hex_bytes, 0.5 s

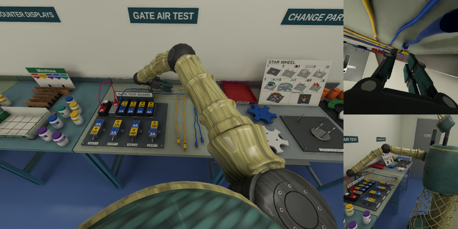R -20 618 887, 89 42 19, -21 -1 98, 28. Base. Head -30 46. Camera 670, 0 72 69, 100 0 0

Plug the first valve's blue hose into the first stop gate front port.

89080684E7EE8007F7C07800800800800800
